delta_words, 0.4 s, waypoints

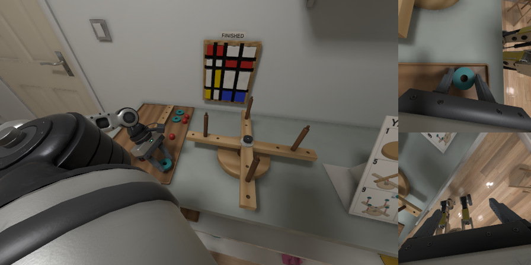R 361 206 -8, 0 100 0, 65 0 -76, 110. L -129 436 324, 47 86 -17, -35 0 -94, 48. Base. Head 49 41. Camera 474, 0 66 75, 100 0 0

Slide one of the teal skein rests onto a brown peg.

R right 0 L right 94 up 72 near 27 cw 4 close 10 B500500500
